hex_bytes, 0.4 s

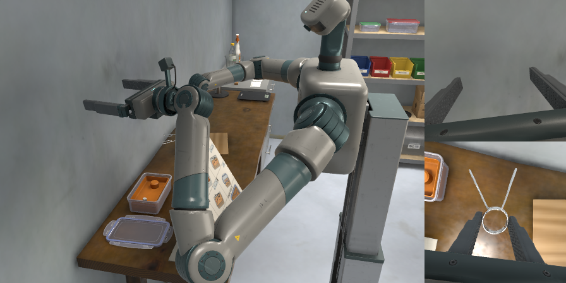R -138 734 1539, -29 96 4, 15 0 99, 50. L -267 314 914, -86 8 51, 50 -9 86, 128. Base. Camera 907, -1 44 90, 100 2 0

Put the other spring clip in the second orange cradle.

93B5E38D991C809480AFF7FF7FC7FF800800800000800800800
